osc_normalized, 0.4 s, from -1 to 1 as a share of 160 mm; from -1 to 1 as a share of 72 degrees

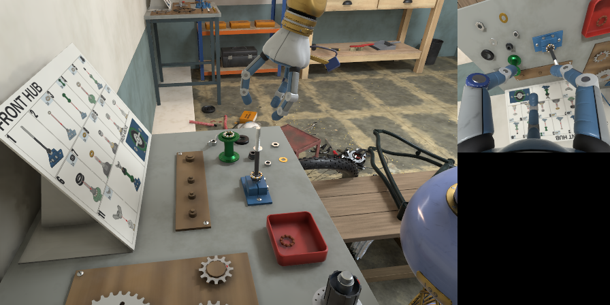R 320 -338 178, 30 -7 -95, 80 56 21, 63, tips 0 -40 147, 34 20 147, -34 20 146. Base. Camera 619 216 451, -31 -79 -53, -93 37 -1

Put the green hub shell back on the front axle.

[0.147, -0.291, 0.008, -0.106, 0.125, 0.550, 0.07, 0.000, 0.000, 0.000, 0.000, 0.000, 0.000, 0.000, 0.000, 0.000, 0.000, 0.000, 0.000]
